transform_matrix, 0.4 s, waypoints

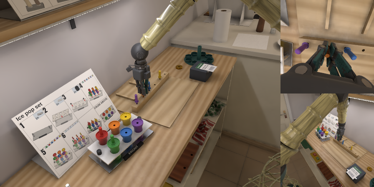R 823 -204 949, 1 0 -100, -40 -92 0, 8. Base. Camera 493 711 1616, 29 -76 -58, -95 -30 -8
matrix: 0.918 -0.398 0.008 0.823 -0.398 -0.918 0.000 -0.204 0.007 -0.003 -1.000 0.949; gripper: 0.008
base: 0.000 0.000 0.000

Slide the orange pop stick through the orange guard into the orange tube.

matrix: 0.918 -0.397 0.009 0.817 -0.397 -0.918 0.000 -0.187 0.008 -0.004 -1.000 1.056; gripper: 0.000
